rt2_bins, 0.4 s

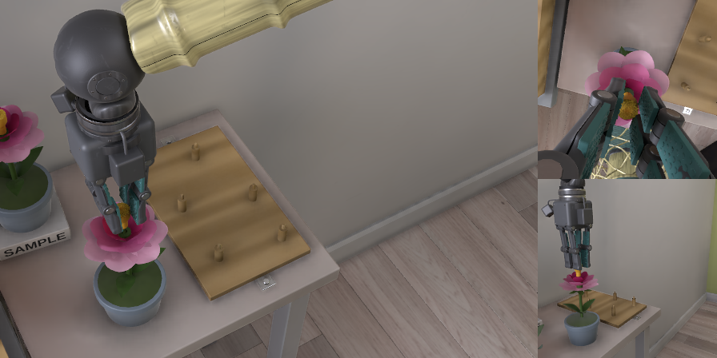R 635 -13 214, 0 0 -100, -33 -95 0, 17. Camera 188 337 951, 36 -52 -77, -77 -64 7

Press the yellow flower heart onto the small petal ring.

0 128 128 118 128 128 128 237
